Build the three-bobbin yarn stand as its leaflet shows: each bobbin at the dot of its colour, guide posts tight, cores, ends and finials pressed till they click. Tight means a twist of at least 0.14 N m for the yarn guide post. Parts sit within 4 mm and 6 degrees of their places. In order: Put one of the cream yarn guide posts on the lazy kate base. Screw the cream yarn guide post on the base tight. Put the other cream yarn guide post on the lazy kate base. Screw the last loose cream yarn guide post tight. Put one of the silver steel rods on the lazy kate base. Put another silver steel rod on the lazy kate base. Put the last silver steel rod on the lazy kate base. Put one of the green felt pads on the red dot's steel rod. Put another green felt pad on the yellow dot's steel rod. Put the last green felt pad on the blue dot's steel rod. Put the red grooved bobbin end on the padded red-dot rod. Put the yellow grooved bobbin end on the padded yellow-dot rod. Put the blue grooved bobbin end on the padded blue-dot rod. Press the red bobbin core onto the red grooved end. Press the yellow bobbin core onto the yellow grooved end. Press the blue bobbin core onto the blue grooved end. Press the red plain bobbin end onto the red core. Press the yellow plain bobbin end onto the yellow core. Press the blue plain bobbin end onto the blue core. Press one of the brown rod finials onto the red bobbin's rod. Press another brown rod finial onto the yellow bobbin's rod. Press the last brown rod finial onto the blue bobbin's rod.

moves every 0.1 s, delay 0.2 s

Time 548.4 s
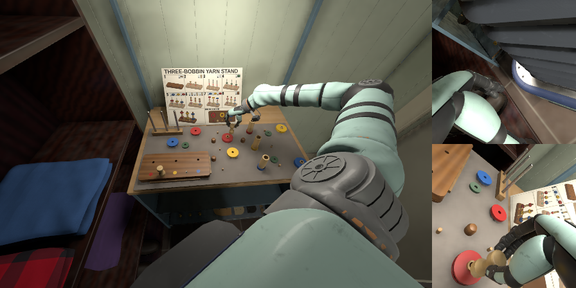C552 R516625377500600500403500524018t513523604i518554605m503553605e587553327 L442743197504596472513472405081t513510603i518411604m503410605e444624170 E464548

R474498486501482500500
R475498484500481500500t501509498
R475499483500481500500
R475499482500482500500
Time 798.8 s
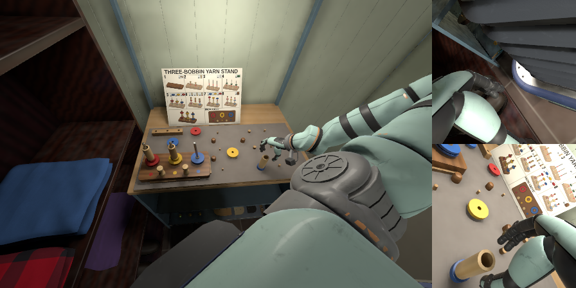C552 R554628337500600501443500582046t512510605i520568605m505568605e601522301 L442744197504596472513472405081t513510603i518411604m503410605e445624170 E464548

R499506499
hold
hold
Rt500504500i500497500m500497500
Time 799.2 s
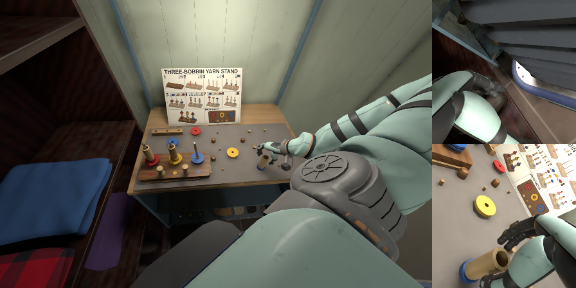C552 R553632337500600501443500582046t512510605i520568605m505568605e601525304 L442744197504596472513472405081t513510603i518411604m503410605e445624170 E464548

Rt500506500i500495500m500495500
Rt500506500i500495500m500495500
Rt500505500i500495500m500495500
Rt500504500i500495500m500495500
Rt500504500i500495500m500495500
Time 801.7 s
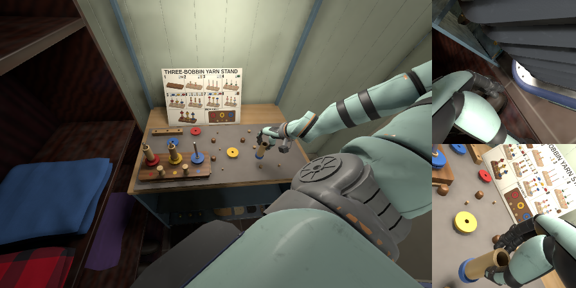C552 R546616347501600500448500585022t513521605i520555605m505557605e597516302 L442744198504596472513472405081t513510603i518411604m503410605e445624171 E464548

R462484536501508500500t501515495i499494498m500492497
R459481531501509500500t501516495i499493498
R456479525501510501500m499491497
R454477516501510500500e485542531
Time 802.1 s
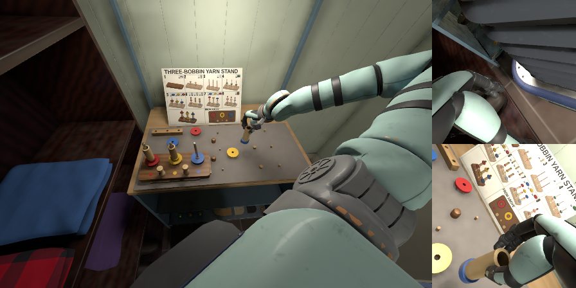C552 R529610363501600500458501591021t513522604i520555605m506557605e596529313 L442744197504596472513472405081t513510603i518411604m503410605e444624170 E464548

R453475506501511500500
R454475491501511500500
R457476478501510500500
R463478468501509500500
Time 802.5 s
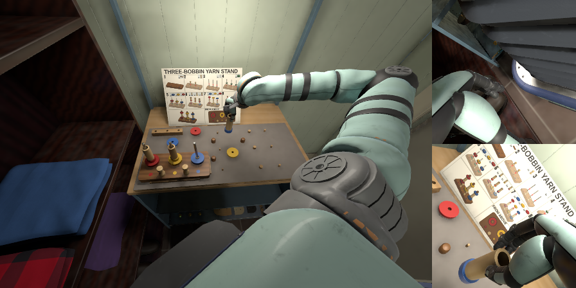C552 R507598364500600500476500597021t513523604i520554605m504557605e587546326 L442743197504596472513472405081t513510603i518411604m503410605e445624170 E464548

R468481463500508500500
R473483465500507499500
R477485468500506499500
R482489474500504500500
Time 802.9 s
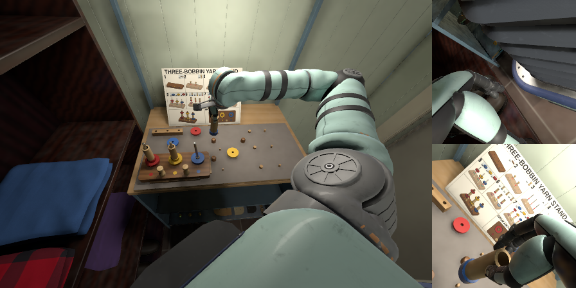C552 R494591351500600500487500599020t513523604i520554605m504557605e572549336 L442744197504596472513472405081t513510603i518411604m503410605e445624170 E464548

R487491480500503500500
R494494489
R499497496
hold
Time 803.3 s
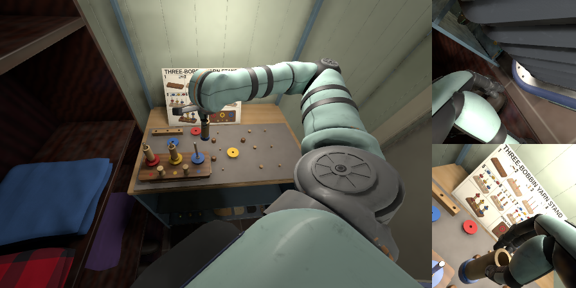C552 R489588343500600501491499600020t513523604i520554605m504557605e562546340 L442744197504596472513472405081t513510603i518411604m503410605e445624170 E464548

hold
R500499500
hold
R495499497
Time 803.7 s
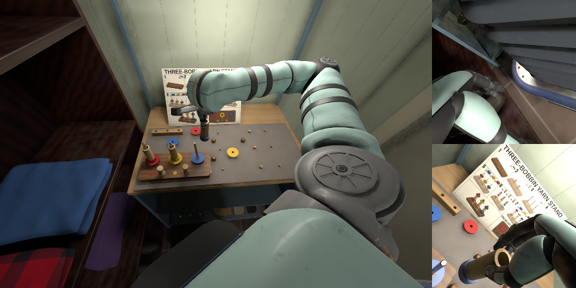C552 R488588343500600500491500600020t513523604i520554605m504557605e562546340 L442744197504596472513472405081t513510603i518411604m503410605e445624170 E464548

R486499494
R481500494
R481501494
R486503494
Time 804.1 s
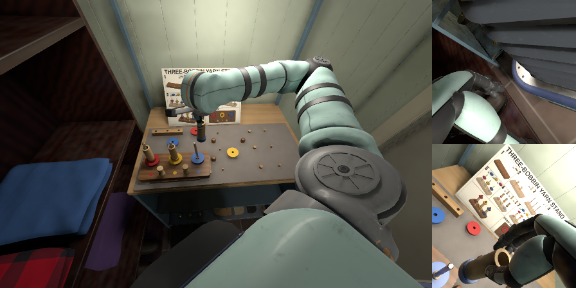C552 R482589341500600500491500600020t513523604i520554605m504557605e556546342 L442744197504596472513472405081t513510603i518411604m503410605e445624170 E464548

R492504496
R497506498
R500510499
R501516500t500514496i499495499m501490496
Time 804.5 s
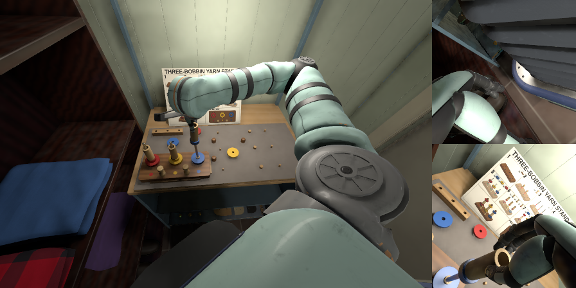C552 R479591340501600500491500600020t513523604i520554605m504557605e551548343 L442744197504596472513472405081t513510603i518411604m503410605e445624170 E464548

R501522501e502521499
R502527502e503526498
R503531502e504526497
R502530502e504525496
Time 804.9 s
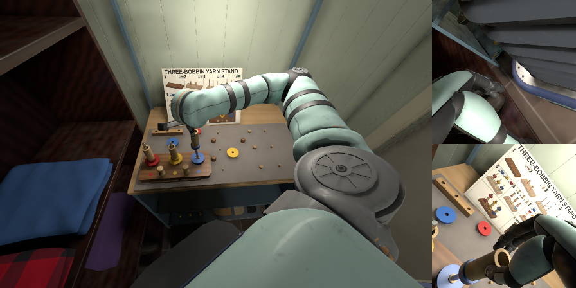C552 R479601341501600500491500600021t513523604i520554605m506557605e551556342 L442744197504596472513472405081t513510603i518411604m503410605e445624170 E464548

R502526502
R502521501
R502516501
R501510501
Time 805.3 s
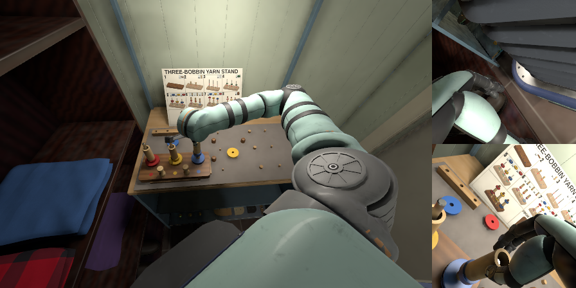C552 R480614342501600500491500600021t513523604i520554605m506557605e553566341 L442744197504596472513472405081t513510603i518411604m503410605e445624171 E464548

hold
hold
hold
hold
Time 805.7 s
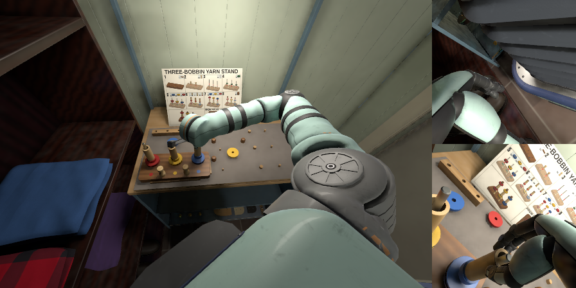C552 R480617343500600500491500600021t513523604i520554605m506557605e554568340 L442744197504596472513472405081t513510603i518411604m503410605e445624171 E464548

R501498499
R502498498500501500500
hold
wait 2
R499500500
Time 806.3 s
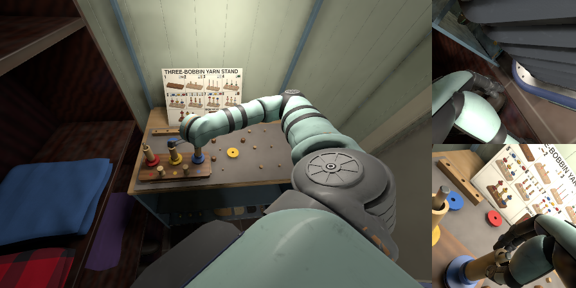C552 R481617342500600500492500600021t513523604i520554605m506557605e554568340 L442744197504596472513472405081t513510603i518411604m503410605e445624171 E464548

R498502500
R499502500
R500502500
R500502499
R500502498
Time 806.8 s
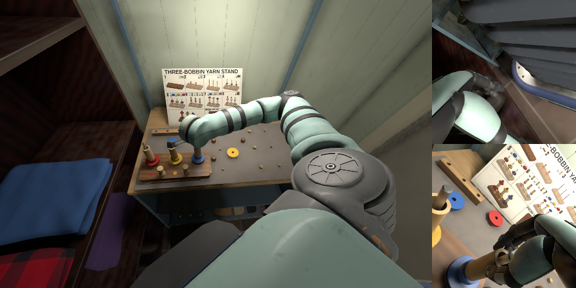C552 R480618343500600500492500600021t513523604i520554605m506557605e553569340 L442744197504596472513472405081t513510603i518411604m503410605e445624171 E464548

R500503499
R500503499
R500502499
R500503499
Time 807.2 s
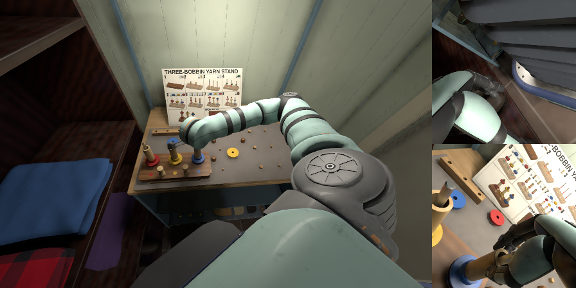C552 R480620343500600500492500600020t513522604i520554605m506557605e553570340 L442744197504596472513472405081t513510603i518411604m503410605e445624171 E464548

R500503499
R501503500
R501503500
hold
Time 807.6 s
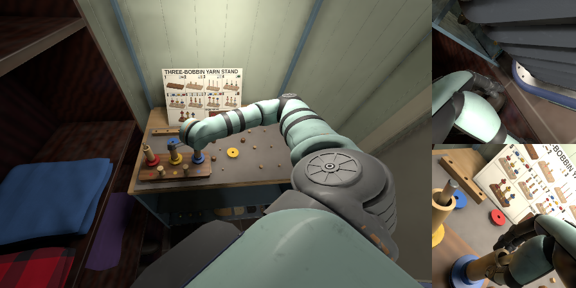C552 R480621343500600500492500600020t513522604i520553605m506556605e553570340 L442744198504596472513472405081t513510603i518411604m503410605e445625171 E464548

hold
R500499500500500500500
hold
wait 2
R500499500
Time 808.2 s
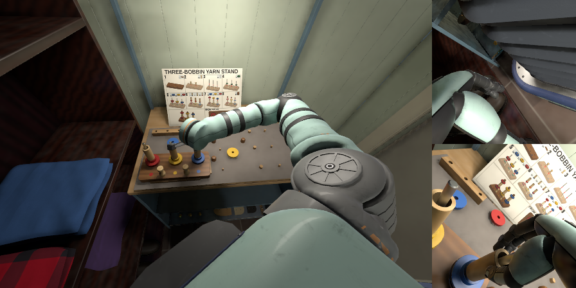C552 R480620342500600500492500600021t513522604i520553605m506557605e553570340 L442744197504596472513472405081t513510603i518411604m503410605e445624171 E464548

hold
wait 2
R501499499
R500499500
R500499500
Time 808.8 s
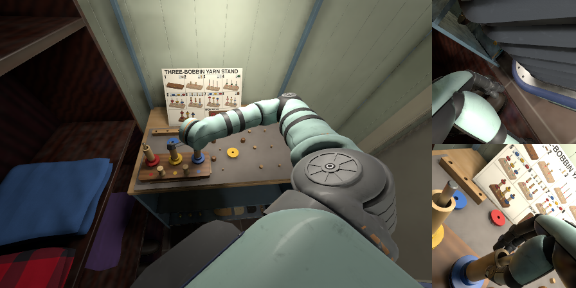C552 R479620342500600500492500600021t513522604i520553605m506557605e553570340 L442744197504596472513472405081t513510603i518411604m503410605e445624171 E464548

hold
Rt502515496
Rt501509498i499497499m500494498
R501502499500499500500t500502500i500499500m500499500
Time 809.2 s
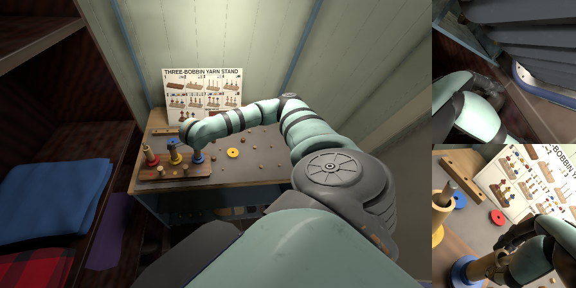C552 R479620343500600500492500600021t513522604i520553605m506557605e553570340 L442744197504596472513472405081t513510603i518411604m503410605e445624171 E464548

R501504499500498500500t500499500i500501500m500501500
R501503499500498500500t500499500i500502500m500502500
R501500500500498500500t500498500i500503500m500502500
Rt500498500i500503500m500502500
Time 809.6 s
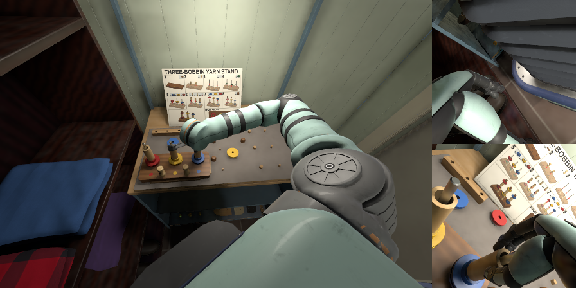C552 R480622342500600500490500599024t513520604i520555605m506559605e554571340 L442744197504596472513472405081t513510603i518411604m503410605e445624171 E464548

R501498499500499500500t500493500i500509500m500507500
R500495499t500488500i500514500m500512500
R500489500t500484500i500518500m500516500
R500479502500502500500t500484500i500517500m500516500
